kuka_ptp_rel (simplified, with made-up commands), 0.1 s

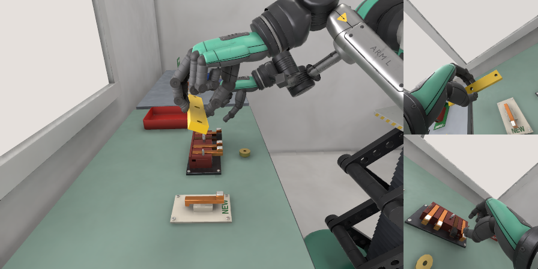R joints 48 32 -51 122 -3 -86 61, 558 -86 114, 43 -4 -90, 90 -9 43, 15, tips 15 25 124, 15 68 125, 6 44 74, -10 40 66, -21 39 60. L joints 58 40 -28 114 29 -84 38, 614 206 244, 37 -2 -93, -93 -3 -37, 21, tips 15 -29 124, 24 -65 125, 6 -65 125, -10 -43 56, -22 -42 51. Torso joints 206. Base. Camera 605 601 378, 1 -90 -43, -100 1 -5

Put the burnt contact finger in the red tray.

R: PTP_REL {A1 -0.18, A2 -0.04, A3 -0.14, A4 -0.23, A5 -0.25, A6 0.27, A7 0.13}
R: GRIP(15.2)
L: PTP_REL {A1 -0.75, A2 1.44, A3 1.48, A4 0.25, A5 0.62, A6 1.26, A7 -0.91}
L: GRIP(6.4)
